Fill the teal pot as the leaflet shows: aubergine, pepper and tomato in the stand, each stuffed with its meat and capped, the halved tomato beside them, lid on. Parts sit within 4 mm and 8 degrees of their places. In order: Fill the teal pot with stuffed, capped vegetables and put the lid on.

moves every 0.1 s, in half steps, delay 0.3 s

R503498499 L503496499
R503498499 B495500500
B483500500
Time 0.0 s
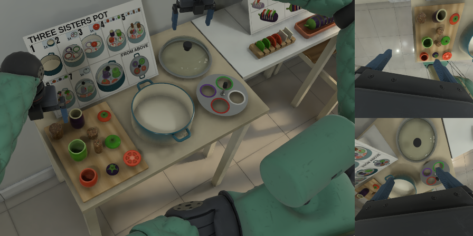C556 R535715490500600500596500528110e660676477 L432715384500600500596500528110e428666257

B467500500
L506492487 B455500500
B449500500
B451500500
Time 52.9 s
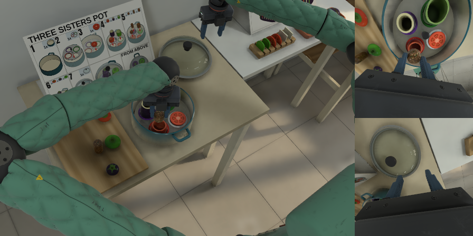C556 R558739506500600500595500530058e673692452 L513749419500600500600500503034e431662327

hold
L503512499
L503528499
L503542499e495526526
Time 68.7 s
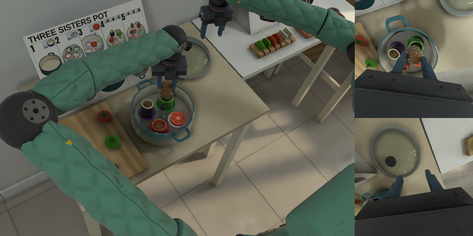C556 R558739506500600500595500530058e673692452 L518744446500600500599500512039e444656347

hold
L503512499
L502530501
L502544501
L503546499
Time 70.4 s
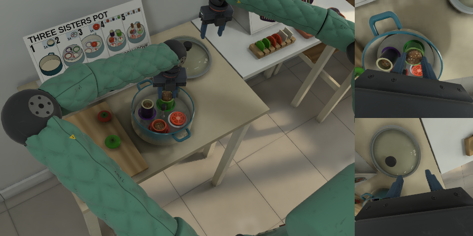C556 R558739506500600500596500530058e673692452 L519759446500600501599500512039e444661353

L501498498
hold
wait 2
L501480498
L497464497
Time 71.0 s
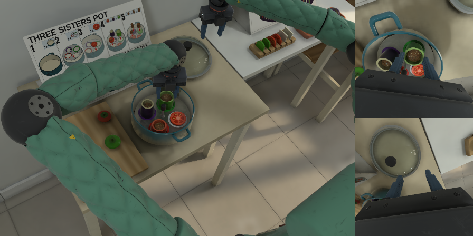C556 R558739506500600500596500530058e673692452 L519759446500600500599500512048e444662353

L474460489
L445468480500500500513
L416478472e456526447
L399490466e448536440
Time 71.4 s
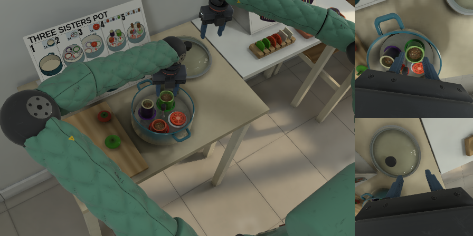C556 R558739506500600500596500530058e673692452 L518755446500600500599500512048e444660351

L391500465e451538439
L393504466e456536441
L395508466e460538443
L399512466e463542446
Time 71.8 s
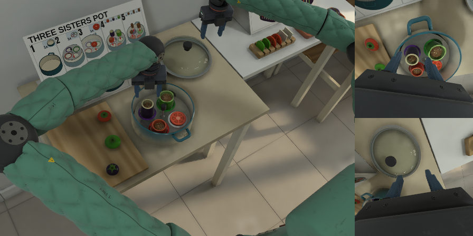C556 R558739506500600500596500530058e673692452 L499752440501600500599499512061e435663338

L408516470e469540456
L424520475e477534468
L447522481e485528485
L468522488
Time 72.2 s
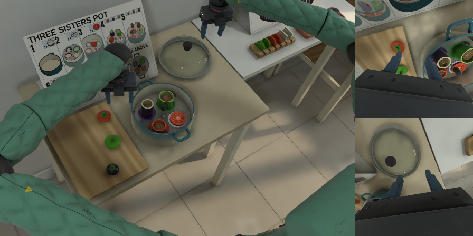C556 R558739506500600500596500530058e673692452 L476755433501600500599499512061e425671322

L485518494
L495510496
L501504498
hold
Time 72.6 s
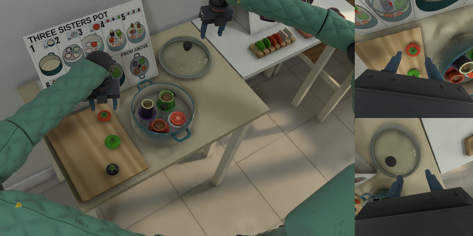C556 R558739506500600500596500530058e673692452 L465760430500600500599499512061e420677314

L503496499
hold
L503498499
L503512499
L504528500
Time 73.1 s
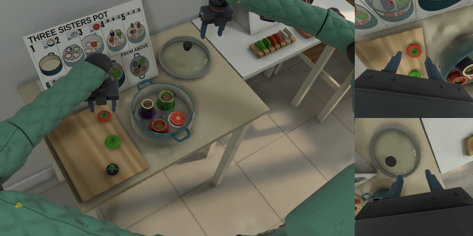C556 R558739506500600500595500530058e673692452 L465761430500600500599500512061e420678314

L504540500
L503542499500500500497
L503530499500500500496
L503518497
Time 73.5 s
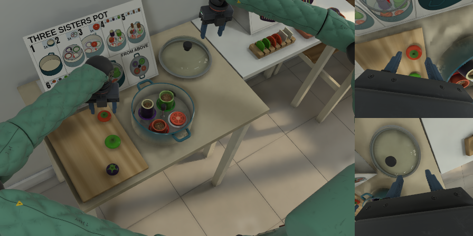C556 R558739506500600500596500530058e673692452 L465766430500600500599500512061e420679315

hold
L502500496500500500497
L503496499
L503496499500500500497
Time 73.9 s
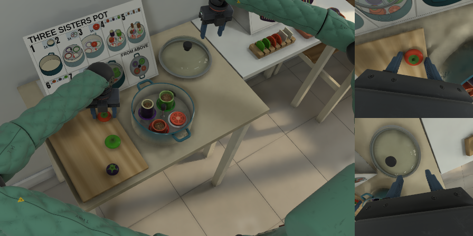C556 R558739506500600500596500530058e673692452 L465772430500600500599500512057e420680317

hold
L501496498502500501497
hold
L503496499500500500497
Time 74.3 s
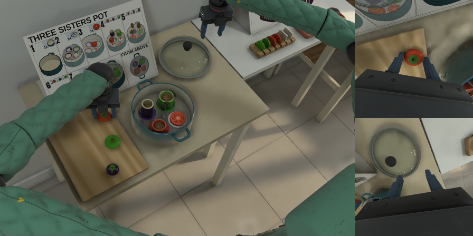C556 R558739506500600500596500530058e673692452 L465772430500600500599500512051e420680317

hold
hold
hold
L501496498500500500497
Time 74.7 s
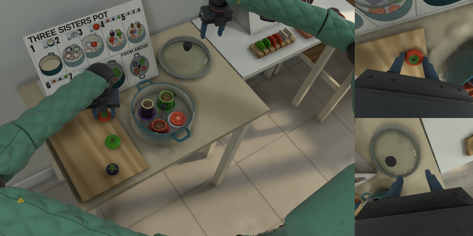C556 R558739506500600500596500530058e673692452 L465772430500600500599500512047e420681316

L501496498500500500496
L503496499499500502508
hold
hold
L502498496
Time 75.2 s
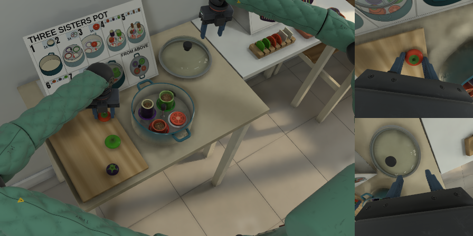C556 R558739506500600500596500530058e673692452 L465772430500600500599500512045e420681317

hold
hold
hold
L503478499e500504509
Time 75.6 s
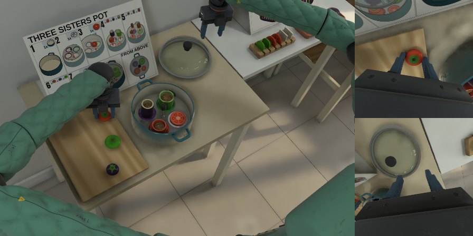C556 R558739506500600500596500530058e673692452 L465772430500600500599500512045e420680317

L508456497
L525430493
L546416490
L570422485
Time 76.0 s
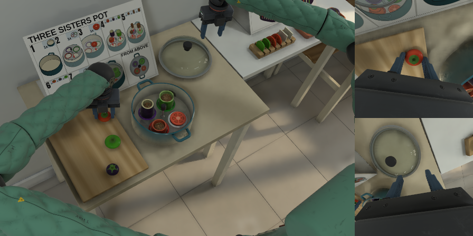C556 R558739506500600500596500530058e673692452 L465771430500600500599500512045e420680316

L590440481e516470523
L600460477
L603470476
L603476476
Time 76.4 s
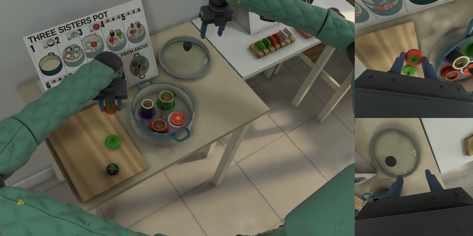C556 R558739506500600500596500530058e673692452 L474756428499600500599500512045e422674315

L603482476e526472544
L592494480501500498500
L575506483
L554516487
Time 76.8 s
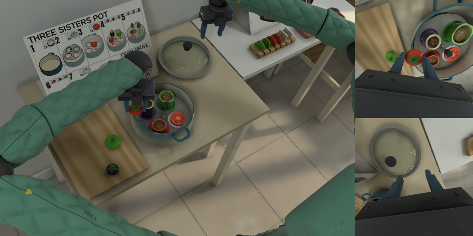C556 R558739506500600500596500530058e673692452 L495750423499600500599501512045e427666320

L532520492
L516518494
L506512496
L503504499
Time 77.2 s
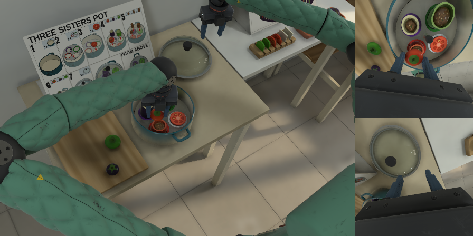C556 R558739506500600500595500530058e673692452 L511751419500600500599500512045e432661327

hold
hold
hold
L501508498
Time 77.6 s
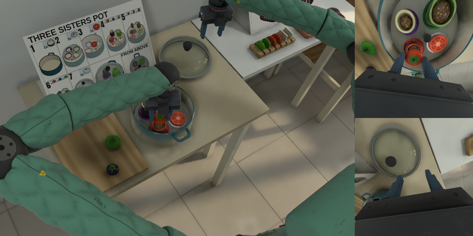C556 R558739506500600500596500530058e673692452 L513754419500600500599500512045e432661329

L501520498
L501526498e498520523
L503528499
L503524499
